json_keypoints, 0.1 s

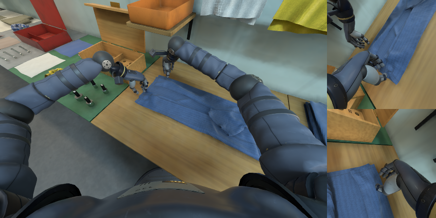R 688 -50 871, -7 -1 -100, 98 18 -7, 30, tips 15 26 124, 21 70 125, 4 71 125, -13 70 122, -28 72 109. L 552 103 866, 0 0 -100, -46 89 0, 22, tips 16 -31 123, 21 -67 125, 4 -69 125, -12 -69 122, -28 -71 110. Base. Head -3 54. Camera 123 -3 1292, 58 -3 -81, -5 -100 0
{"right": {"points": [695.5, -49.0, 990.6, 663.2, -54.8, 872.5, 712.0, -46.0, 869.2], "thumb": [15.3, 25.6, 124.3], "index": [21.0, 69.7, 125.0], "middle": [3.9, 70.7, 125.1], "ring": [-12.6, 69.7, 121.9], "little": [-27.5, 71.8, 109.1]}, "left": {"points": [552.0, 102.6, 986.0, 542.6, 121.2, 865.9, 561.8, 83.8, 866.0], "thumb": [15.7, -30.9, 123.5], "index": [21.0, -66.7, 124.6], "middle": [3.9, -69.2, 125.0], "ring": [-12.3, -69.2, 121.7], "little": [-28.0, -70.6, 109.6]}, "base": [0.0, 0.0, 0.000], "head": [-0.049, 0.951]}

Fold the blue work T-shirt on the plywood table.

{"right": {"points": [709.1, -27.3, 981.6, 683.4, -32.6, 862.3, 727.5, -23.5, 860.9], "thumb": [15.3, 26.6, 124.3], "index": [21.0, 69.8, 126.0], "middle": [3.9, 69.7, 125.1], "ring": [-12.6, 69.8, 122.0], "little": [-27.4, 71.8, 109.1]}, "left": {"points": [542.5, 108.2, 977.8, 534.3, 130.7, 857.8, 551.0, 85.4, 857.8], "thumb": [15.4, -24.8, 124.7], "index": [20.9, -67.3, 125.0], "middle": [4.0, -68.8, 125.0], "ring": [-12.3, -69.7, 121.7], "little": [-27.9, -70.4, 109.6]}, "head": [-0.048, 0.951]}
